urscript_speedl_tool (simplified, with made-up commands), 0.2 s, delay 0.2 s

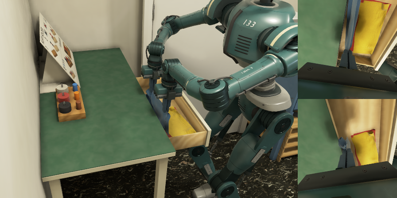R 45 760 1227, -4 100 -2, 95 5 30, 2. L 102 761 1065, -5 100 -1, 95 5 30, 2. Base. Camera 1583, 2 55 83, 100 -4 0

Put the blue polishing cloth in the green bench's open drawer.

right: speedl(in_tool([0.001, 0.003, 0.021, 0.00, 0.00, 0.00]), a=5)
right: rq_move(255)
left: speedl(in_tool([0.001, 0.001, 0.020, 0.00, 0.00, 0.00]), a=5)
left: rq_move(255)
set_base([0.000, 0.000, 0.00])
